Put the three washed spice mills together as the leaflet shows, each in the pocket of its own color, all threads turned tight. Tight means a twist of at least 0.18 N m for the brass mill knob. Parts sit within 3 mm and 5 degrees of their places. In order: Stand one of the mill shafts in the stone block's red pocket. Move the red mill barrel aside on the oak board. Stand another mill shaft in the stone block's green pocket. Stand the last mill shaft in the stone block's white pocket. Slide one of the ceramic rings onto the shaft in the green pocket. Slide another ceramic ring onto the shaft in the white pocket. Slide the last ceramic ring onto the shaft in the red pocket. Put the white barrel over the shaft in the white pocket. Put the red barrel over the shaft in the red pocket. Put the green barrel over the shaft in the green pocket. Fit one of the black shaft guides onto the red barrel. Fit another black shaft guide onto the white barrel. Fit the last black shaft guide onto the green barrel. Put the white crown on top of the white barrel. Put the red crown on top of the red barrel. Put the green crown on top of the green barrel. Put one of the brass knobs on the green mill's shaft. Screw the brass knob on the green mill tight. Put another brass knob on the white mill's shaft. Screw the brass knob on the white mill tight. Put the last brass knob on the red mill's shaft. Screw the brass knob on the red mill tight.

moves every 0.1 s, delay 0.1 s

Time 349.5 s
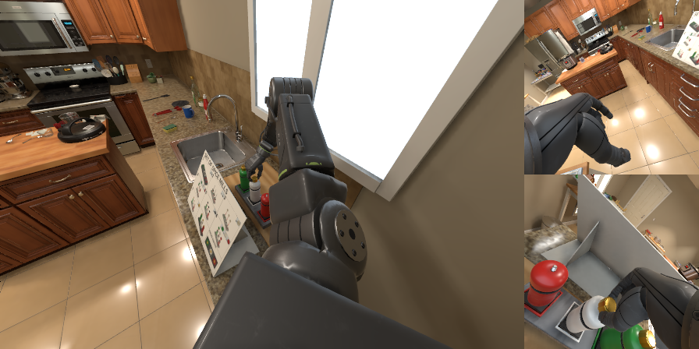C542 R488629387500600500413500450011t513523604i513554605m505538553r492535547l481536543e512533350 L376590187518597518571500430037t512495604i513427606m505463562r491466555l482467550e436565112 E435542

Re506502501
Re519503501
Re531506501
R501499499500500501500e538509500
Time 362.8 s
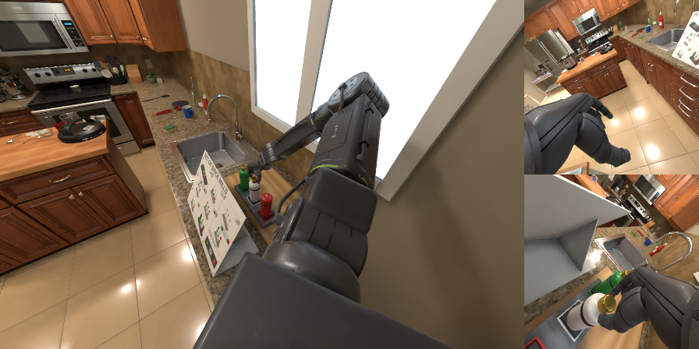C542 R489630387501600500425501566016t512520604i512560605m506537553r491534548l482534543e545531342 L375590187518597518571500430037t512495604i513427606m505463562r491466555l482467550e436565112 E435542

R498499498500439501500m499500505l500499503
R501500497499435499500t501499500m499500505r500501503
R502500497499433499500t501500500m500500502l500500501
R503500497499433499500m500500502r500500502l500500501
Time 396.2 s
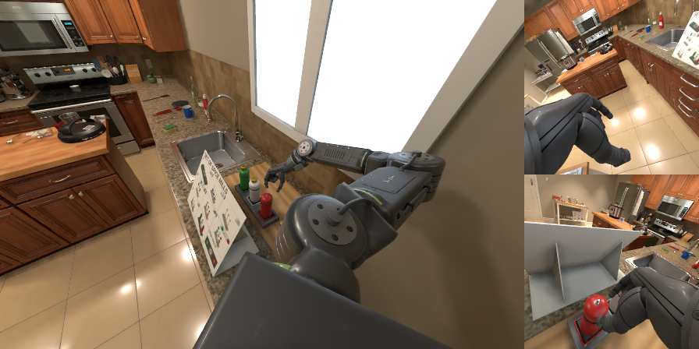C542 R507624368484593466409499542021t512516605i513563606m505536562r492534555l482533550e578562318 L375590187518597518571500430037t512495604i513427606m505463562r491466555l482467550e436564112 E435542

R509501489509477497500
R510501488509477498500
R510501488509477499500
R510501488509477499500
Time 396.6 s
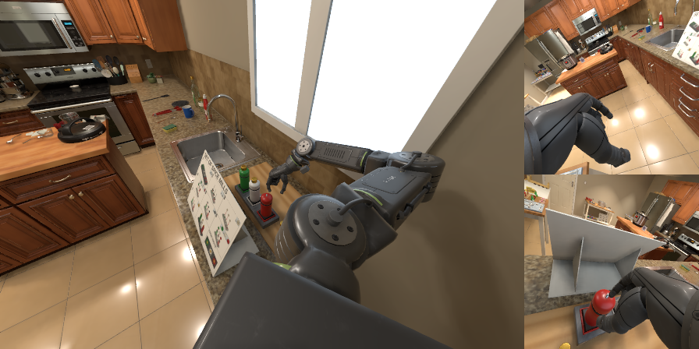C542 R511625365495596473401500517021t512516605i513563606m505536562r492534555l482533550e578563318 L375590187518597518571500430037t512495604i513427606m505463562r491466555l482467550e436564112 E435542

R510501488509477500500
R510502488509477500500
R510503488509477501500
R510505489509477502500
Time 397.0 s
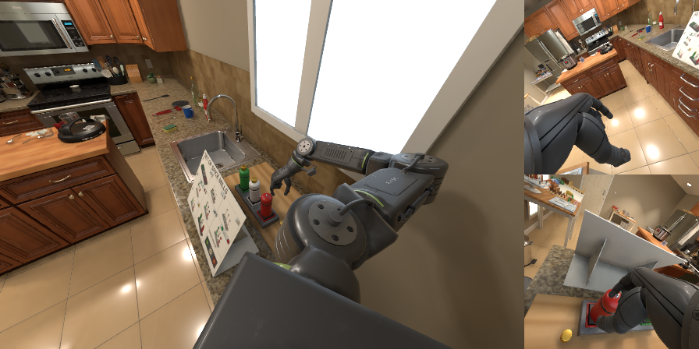C542 R514625361501598482400499492021t512516605i513563606m505536562r492534555l482533550e579563317 L375590187518597518571500430037t512495604i513427606m505463562r491466555l482467550e436564112 E435542

R510510488509477502500
R510519488509477503500e500499500
R510532489508478503500e498501503
R509544491507481503500
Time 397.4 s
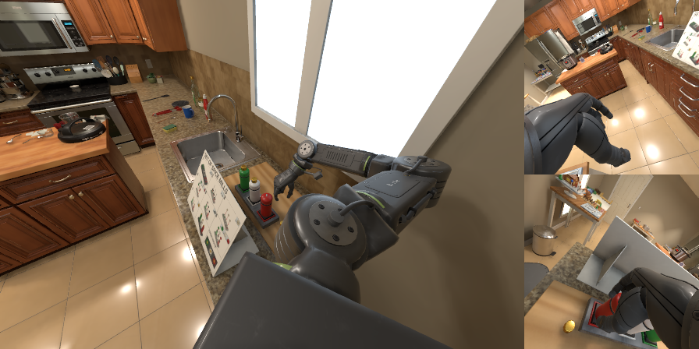C542 R517628358502600493406499467021t512516605i513563606m505536562r492534555l482533550e579564315 L375590187518597518571500430037t512495604i513427606m505463562r491466555l482467550e436564112 E435542

R507554493505486502500
R505558496503491501500
R503558498e487526509
R501552499e487527507
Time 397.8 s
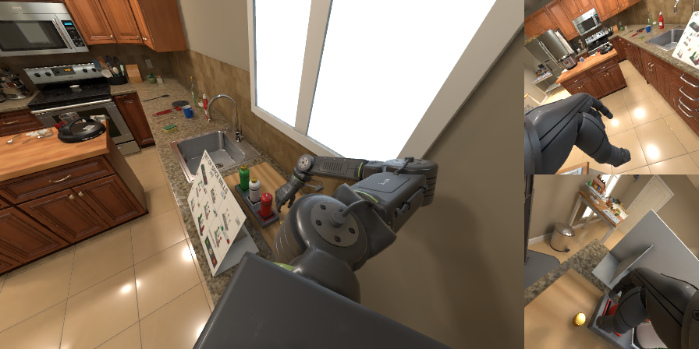C542 R519644356500600499413499450021t512516605i513563606m505536562r492534555l482533550e577567318 L375590187518597518571500430037t512495604i513427606m505463562r491466555l482467550e436564112 E435542

R500541499
R500528499
hold
hold
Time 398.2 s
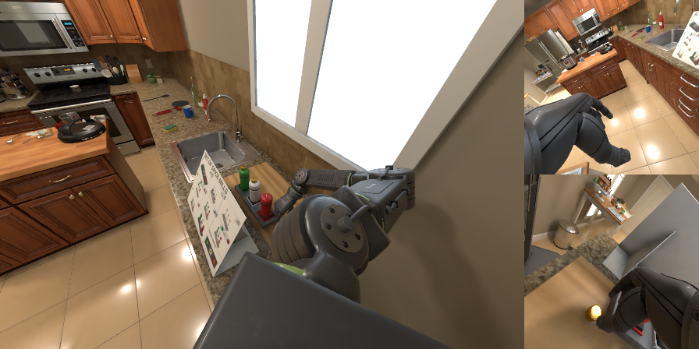C542 R519659356500600499414499449021t512516605i513563606m505536562r492534555l482533550e573575320 L375590187518597518571500430037t512495604i513427606m505463562r491466555l482467550e436564112 E435542

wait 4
R501500499
hold
hold
R501509500e498512496
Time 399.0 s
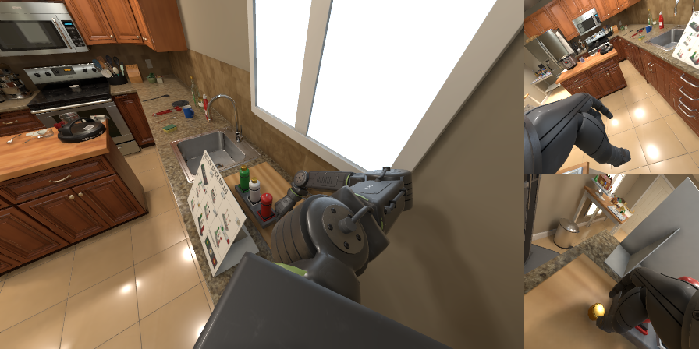C542 R520660356500600500414500449021t512516605i513563606m505536562r492534555l482533550e573576320 L375590187518597518571500430037t512495604i513427606m505463562r491466555l482467550e436564112 E435542

R501517500e496536482
R500524500e491549478
R499524500e489549477
R499518499e490533485
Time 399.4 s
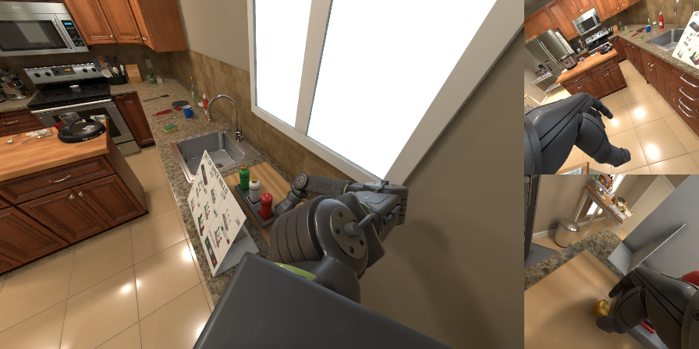C542 R520665356500600500414500449021t512516605i513563606m505536562r492534555l482533550e572584317 L375590187518597518571500430037t512495604i513427606m505463562r491466555l482467550e436564112 E435542

R499510499
hold
hold
hold
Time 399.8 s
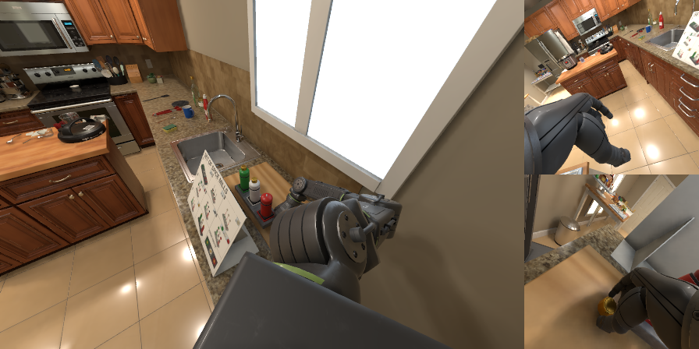C542 R520669356500600500414500449021t512516605i513562606m505536562r492534555l482533550e569592313 L375590187518597518571500430037t512495604i513427606m505463562r491466555l482467550e436564112 E435542

R500500501t500504500i500496500
R500500501501500500500t500506500i500494500
hold
Rt500506500i500493500
Rt500506500i500493500
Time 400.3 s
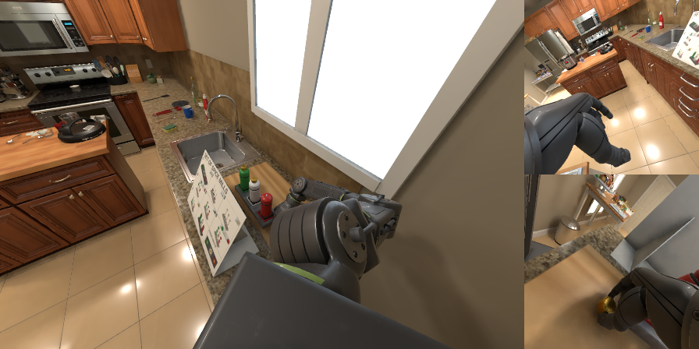C542 R519669356500600500414500449015t513520605i513559606m505536562r492534555l482533550e569592313 L375590187518597518571500430037t512495604i513427606m505463562r491466555l482467550e436564112 E435542

Ri500492499
Rt500501499
Rt501507498i502490498
Rt501514496i502485496m500500498r500500498l500500498
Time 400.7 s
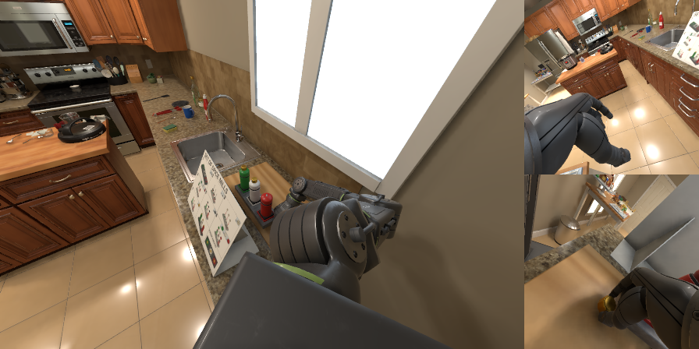C542 R519669356500600501414500449011t512522605i512556606m505536562r492534555l482533550e569592313 L375590187518597518571500430037t512495604i513427606m505463562r491466555l482467550e436564112 E435542

Rt501518495i503481494m500500497
Rr500500498l501500498
Rm500500497r500500498l501501498
Rt502517495r500500498
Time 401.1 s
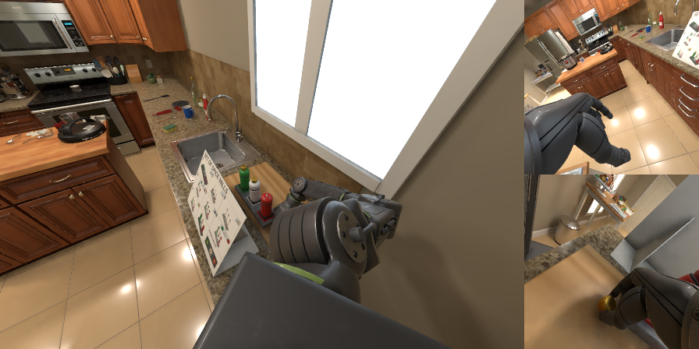C542 R519669356500600501414500449009t512524605i512555606m505536559r492534553l482533548e569592313 L375590187518597518571500430037t512495604i513427606m505463562r491466555l482467550e436564112 E435542

Rm500500497r500500498l500500498
hold
Rm500500497r500500498l500500498
R502496500
R505489499
R507476497m500501499r500501498l500501498e514477501
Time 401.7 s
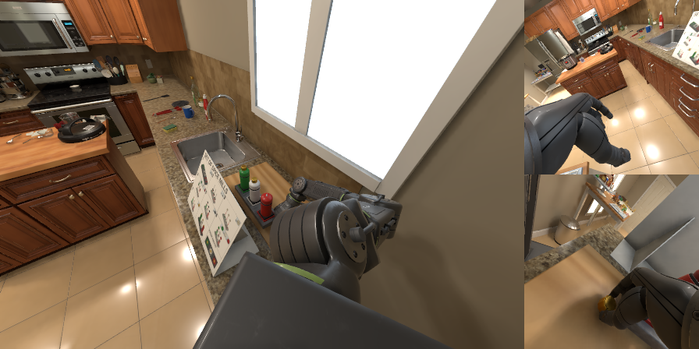C542 R519669356500600501414500449009t512524605i512555606m505536555r492534550l482534545e570592313 L375590187518597518571500430037t512495604i513427606m505463562r491466555l482467550e436564112 E435542

R509462495e520461503
R508448495e522451505
R506439496e521446504
R502433498m500501499r499501499e518445503
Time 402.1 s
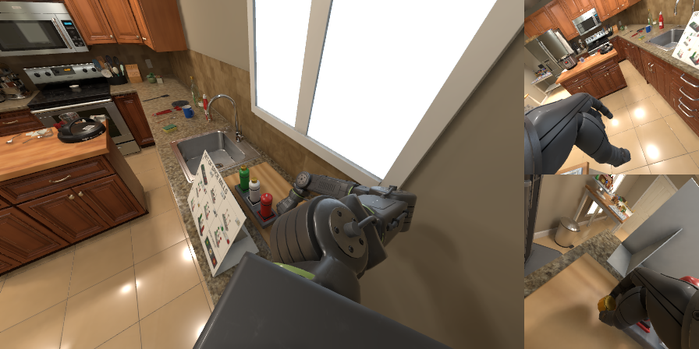C542 R522659355500600501414501449010t512524605i512555606m505537553r492535548l482534543e575582313 L375590187518597518571500430037t512495604i513427606m505463562r491466555l482467550e436564112 E435542

R499431499e514448502
R493433503e507453506
R486440508e500462511
R475454515
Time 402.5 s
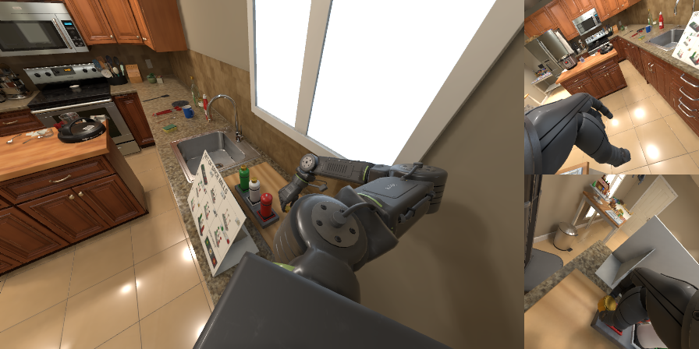C542 R522637355500600501414501449010t512524605i512555606m505538553r491536547l482535543e580565314 L375590187518597518571500430037t512495604i513427606m505463562r491466555l482467550e436564112 E435542

R464470522
R457485528
R454495530
R458499528
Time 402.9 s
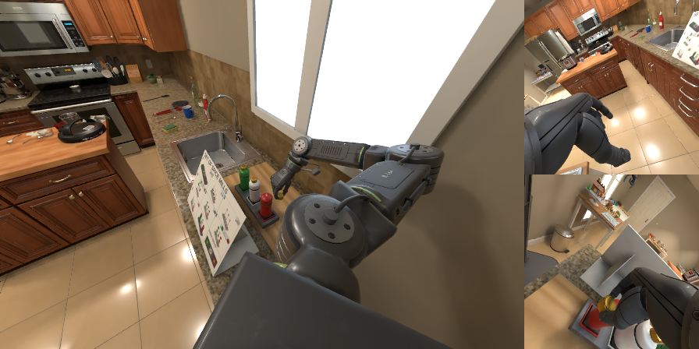C542 R512625361500600501414501449010t512524605i512555606m505538553r491536547l482535543e576559322 L375590187518597518571500430037t512495604i513427606m505463562r491466555l482467550e436564112 E435542

R467500522500500500500
R478500514
hold
R496499502
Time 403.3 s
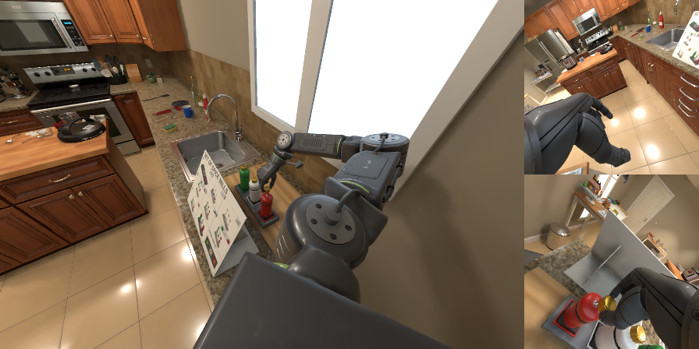C542 R501626368500600500414500449010t512524605i512555606m505538553r491536547l482535543e567559332 L375590187518597518571500430037t512495604i513427606m505463562r491466555l482467550e436564112 E435542

hold
hold
hold
R495495496
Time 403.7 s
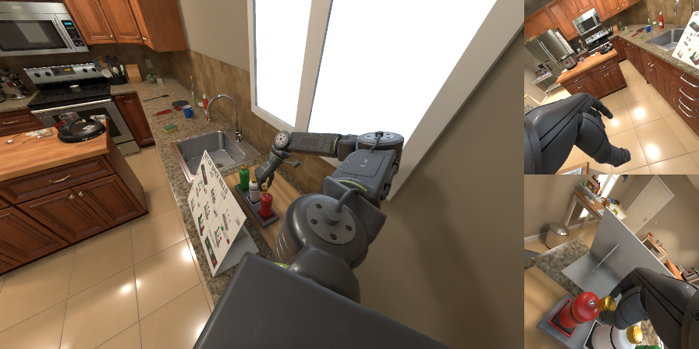C542 R499626370500600500414500449010t512524605i512555606m505538553r491536547l482535543e565559333 L375590187518597518571500430037t512495604i513427606m505463562r491466555l482467550e436564112 E435542

R487489493
R475479487
R465471482
R459466479
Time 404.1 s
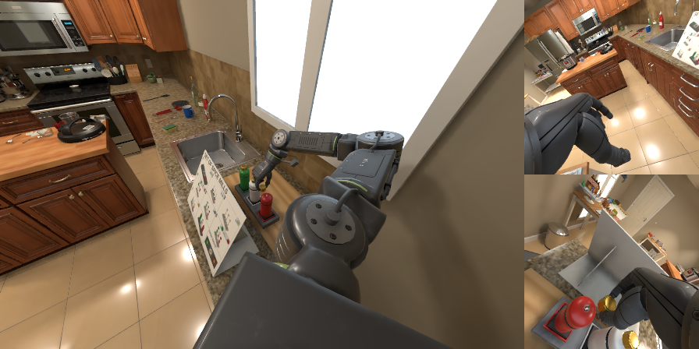C542 R496623368500600500414501449010t512524605i512555606m505538553r491536547l482535543e565558333 L375590187518597518571500430037t512495604i513427606m505463562r491466555l482467550e436564112 E435542

R458465479
R465470482
R474478486
R485487491499500501500
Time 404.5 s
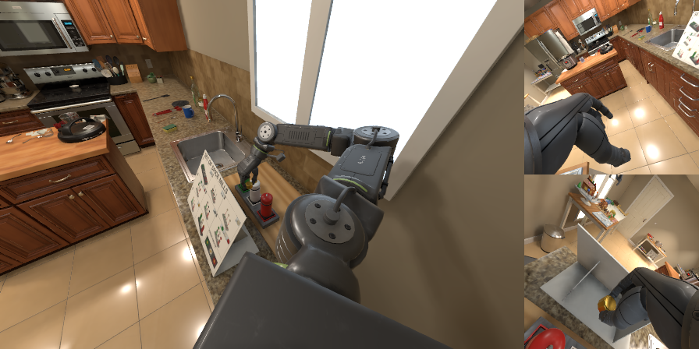C542 R483613362501600501414501449010t512524605i512555606m505538553r491536547l482535543e562557336 L375590187518597518571500430037t512495604i513427606m505463562r491466555l482467550e436564112 E435542

hold
R499497498
hold
hold
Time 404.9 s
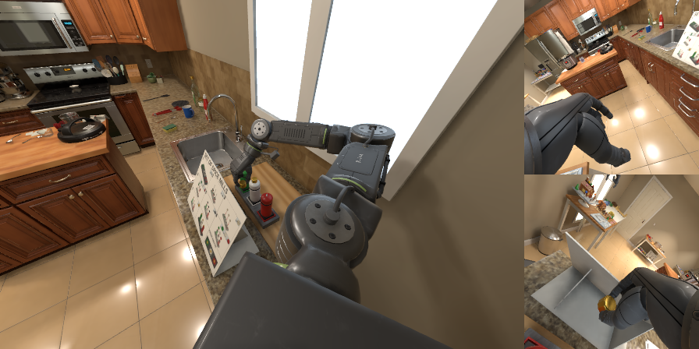C542 R479609360500600500414500449010t512524605i512555606m505538553r491536547l482535543e561556337 L375590187518597518571500430037t512495604i513427606m505463562r491466555l482467550e436564112 E435542

hold
R507504502
R515510506
R527519511e509507492
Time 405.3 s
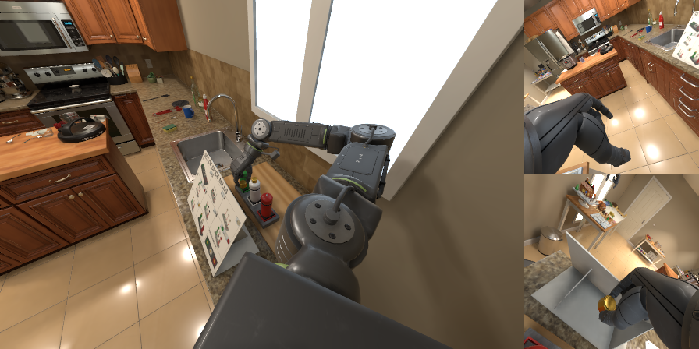C542 R480610360500600500414500448010t512524605i512555606m505538553r491536547l482535543e561556337 L375590187518597518571500430037t512495604i513427606m505463562r491466555l482467550e436564112 E435542

R537527516
R543532518
R544534519
R537528516
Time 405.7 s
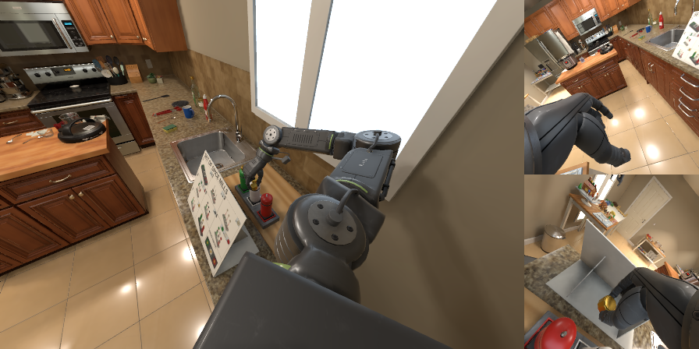C542 R490619365500600499414499449010t512524605i512555606m505538553r491536547l482535543e564559334 L375590187518597518571500430037t512495604i513427606m505463562r491466555l482467550e436564112 E435542

R528521511
R517511506
R508505502
hold
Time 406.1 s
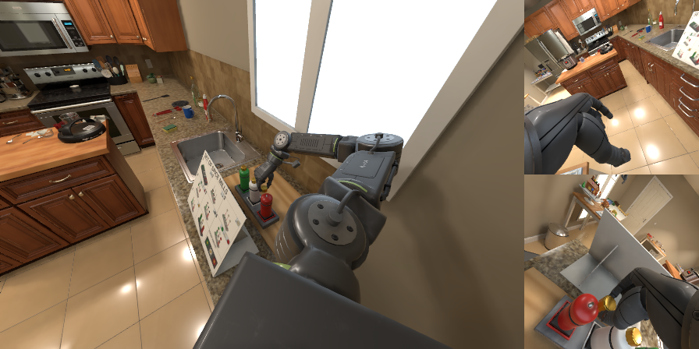C542 R499626369500600499414499449010t512524605i512555606m505538553r491536547l482535543e565560333 L375590187518597518571500430037t512495604i513427606m505463562r491466555l482467550e436564112 E435542

hold
R501499499501500500500
hold
hold
hold
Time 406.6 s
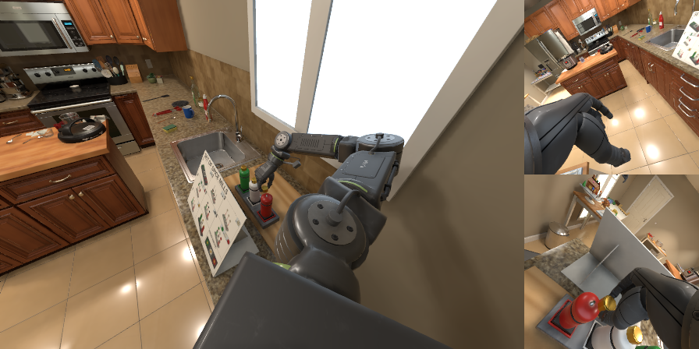C542 R499626369500600500414500449010t512524605i512555606m505538553r491536547l482535543e566560332 L375590187518597518571500430037t512495604i513427606m505463562r491466555l482467550e436564112 E435542

R503500496
R505500493
R506500490
R507500490
R505503492
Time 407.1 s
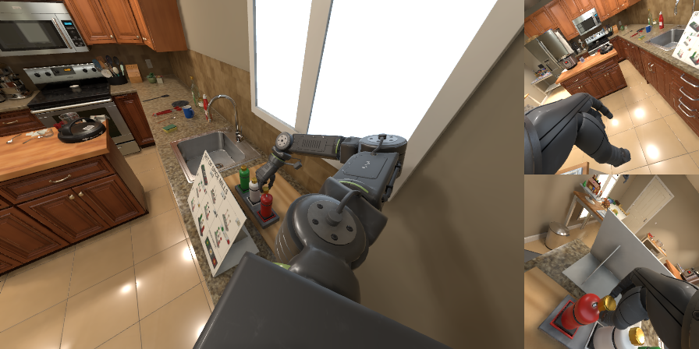C542 R500626368500600500414500449010t512524605i512555606m505538553r491536547l482535543e567560331 L375590187518597518571500430037t512495604i513427606m505463562r491466555l482467550e436564112 E435542

R504506495
R501508498
R501508499
hold
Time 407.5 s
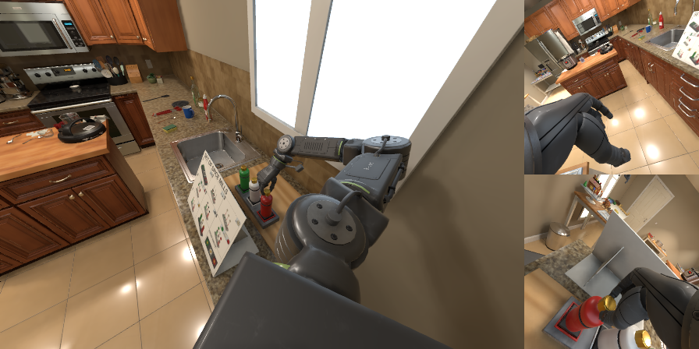C542 R501628366500600500414500449010t512524605i512555606m505538553r491536547l482535543e568560330 L375590187518597518571500430037t512495604i513427606m505463562r491466555l482467550e436564112 E435542

R501503499
hold
hold
hold
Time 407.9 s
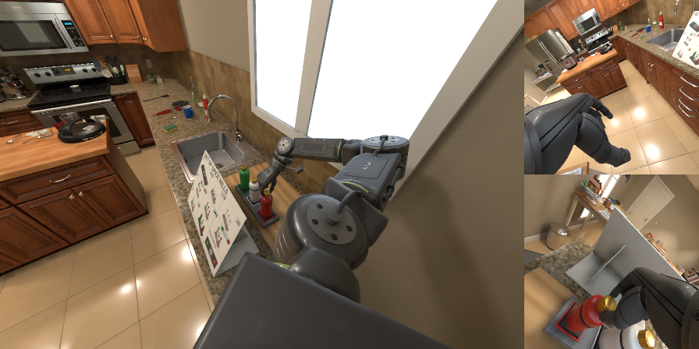C542 R502629366500600500414500449010t512524605i512555606m505538553r491536547l482535543e568560331 L375590187518597518571500430037t512495604i513427606m505463562r491466555l482467550e436564112 E435542

R500501499500501500500
R500502499499502500500
R500502499499504500500
R501501499500507500500
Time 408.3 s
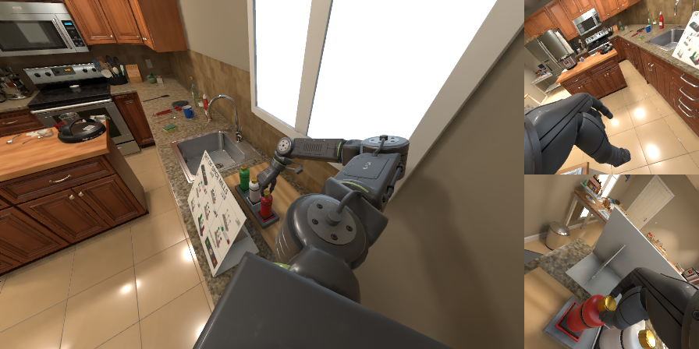C542 R501630366500600500414500449010t512524605i512555606m505538553r491536547l482535543e568560331 L375590187518597518571500430037t512495604i513427606m505463562r491466555l482467550e436564112 E435542

R501500499500520500500
R501500499500534500500
R501500499500550500500t503517495l500501500
R502500499500560499500e521476478
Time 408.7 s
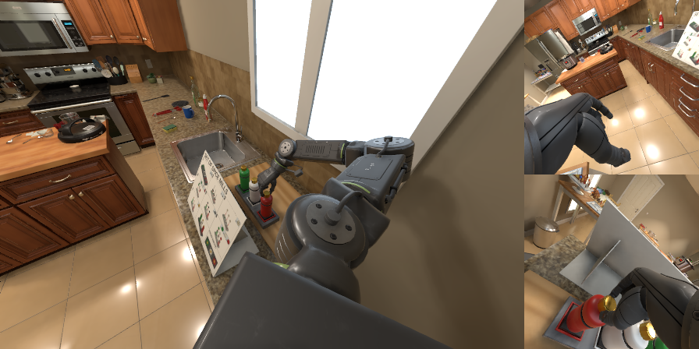C542 R501630366500600500406500465010t512524605i512555606m505538553r491536547l482535543e570560328 L375590187518597518571500430037t512495604i513427606m505463562r491466555l482467550e436564112 E435542

R502500500500560500500
R501500499501554501500e506462492
R500500498500547502500e505477493
R499500497500547501500
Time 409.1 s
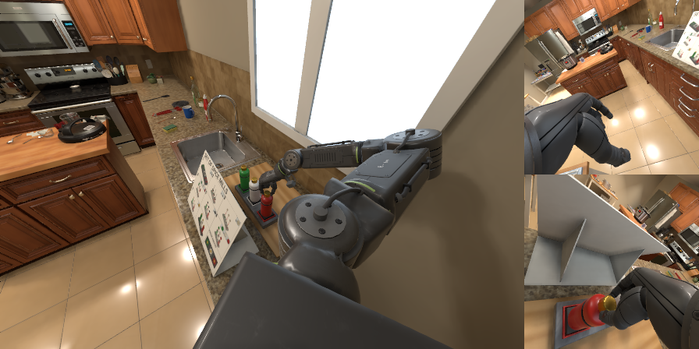C542 R502630366502600500404502528010t512524605i512555606m505538553r491536547l482535543e575550323 L375590187518597518571500430037t512495604i513427606m505463562r491466555l482467550e436564112 E435542

R500500498500552501500
R500500500501560501500e510557481
R500500502502567500500
R499499502502561500500
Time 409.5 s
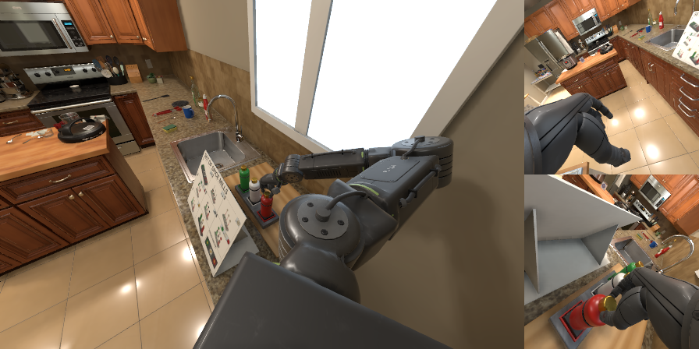C542 R502630365501600498432502573010t511524605i512555606m505538553r491536547l482535543e579556318 L375590187518597518571500430037t512495604i513427606m505463562r491466555l482467550e436564112 E435542

R499499502502542500500
R500499502502522500500
hold
hold
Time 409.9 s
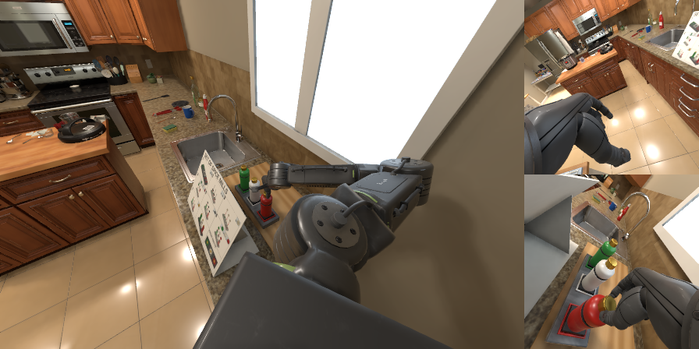C542 R501630366500600500479500598010t512524605i512555606m505538553r491536547l482535543e577567319 L375590187518597518571500430037t512495604i513427606m505463562r491466555l482467550e436564112 E435542

Rt504517495
hold
R500500500t503514496i502485495
R500500500500499500500t501505499i501494499
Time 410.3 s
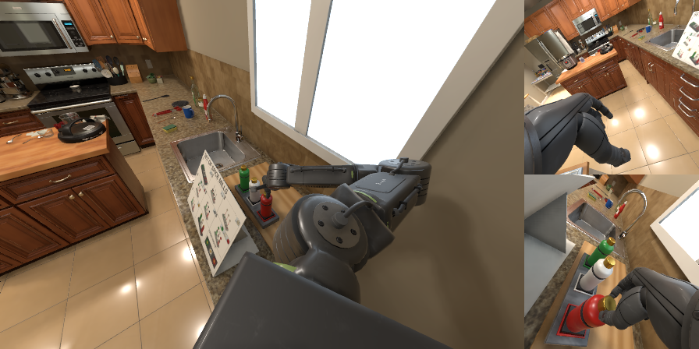C542 R501630366500600500481500598010t513524605i512555606m505538553r491536547l482535543e576568319 L375590187518597518571500430037t512495604i513427606m505463562r491466555l482467550e436564112 E435542

R500500499500496500500t499500500i500501500
R500499499500484500500t500499500i500502500e506495493
R500500499499470500500t500499500i500502500
R501500499499454500500t500498500i500502500
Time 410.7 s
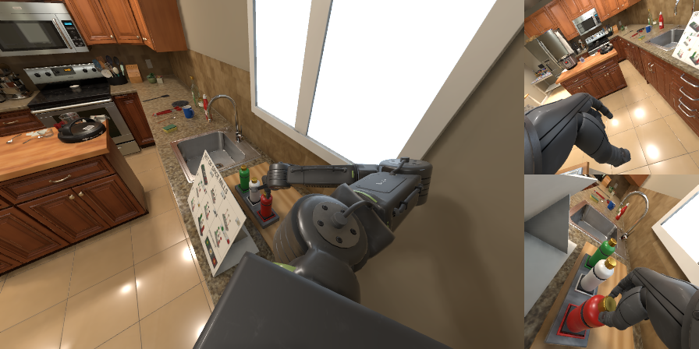C542 R501630366500600500476500597013t512522605i512557606m505538553r491536547l482535543e577567319 L375590187518597518571500430037t512495604i513427606m505463562r491466555l482467550e436564112 E435542

R502500499499443500500t500495500i500505500m500500501r500500501l500500501e503448505
R502499500500444501500i500504499m500499504l500498502e494442513
R501498501501450502500t500498500m500498506r500498505l501497503
R500498503502458502500i500500499m500499506r500499503l500499503e484460519
